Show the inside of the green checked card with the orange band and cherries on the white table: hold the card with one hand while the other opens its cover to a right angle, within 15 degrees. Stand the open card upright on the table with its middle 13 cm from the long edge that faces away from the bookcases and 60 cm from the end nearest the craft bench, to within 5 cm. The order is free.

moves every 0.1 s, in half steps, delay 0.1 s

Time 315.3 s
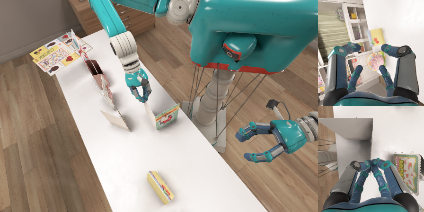C560 R475634334521590462406529517000t500495623i507500623m500506623r494500623e438568420 L551613281414549485522562576060t500537623i537500623m500463623r464500623e650545316

Ri479498486
Ri479498486
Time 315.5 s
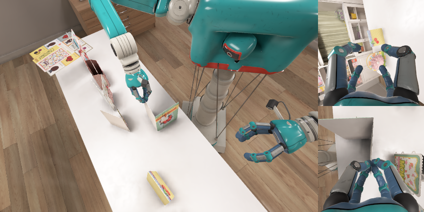C560 R475635334521590462406529517000t500495623i507500623m500506623r494500623e438568420 L551613281414549485522562576060t500537623i537500623m500463623r464500623e650545316

Ri479498486
Rt500517488i483498489m500483489r519500487
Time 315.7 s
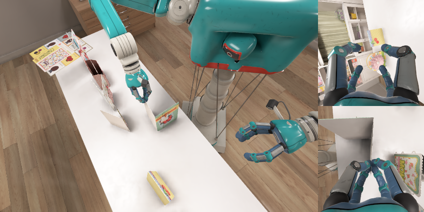C560 R475635334521590462406529517000t500495623i507500623m500506623r494500623e438568420 L551613281414549485522562576060t500537623i537500623m500463623r464500623e650545316

Rt500507497i493499497m500493497r508500496
Rt500499500i501500500m500501500r499500500
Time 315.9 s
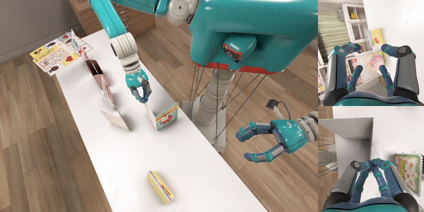C560 R475635334521590462406529517000t500495623i507500623m500506623r494500623e438568420 L551613281414549485522562576060t500537623i537500623m500463623r464500623e650545316

Rt500498500i502500500m500502500r498500500
Rt500497499i503500499m500503499r497500499
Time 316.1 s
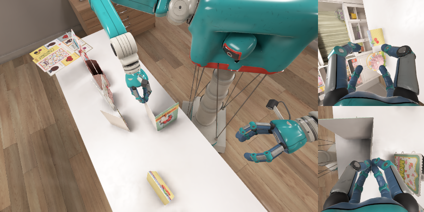C560 R475635334520590462406529517001t500493624i508500623m500508623r492500624e438568420 L551613281414549485522562576060t500537623i537500623m500463623r464500623e650545316

Rt500497499i504500499m500504499r497500499
Rt500488500i511500500m500512500r489500500
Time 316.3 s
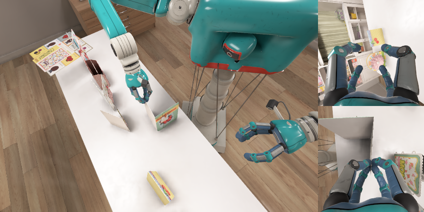C560 R475635334520590462406528517005t500491623i510500623m500509623r490500623e438568420 L551613281414549485522562576060t500537623i537500623m500463623r464500623e650545316

Rt500481500i520500500m500519500r481500500
Rt500476500i524500500m500524500r476500500
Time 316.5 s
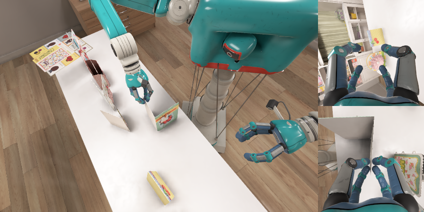C560 R475635334520590462406528517017t500485623i515500623m500515623r485500623e438568420 L551613281414549485522562576060t500537623i537500623m500463623r464500623e650545316

Rt500477500i523500500m500524500r476500500
hold
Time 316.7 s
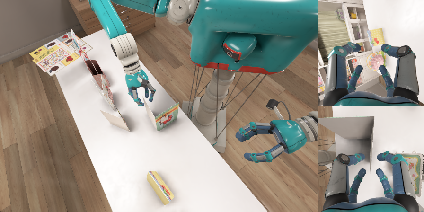C560 R475635334520590462406528517046t500469623i530500623m500529623r471500623e438568420 L551613281414549485522562576060t500537623i537500623m500463623r464500623e650545316

Rm500509500
hold
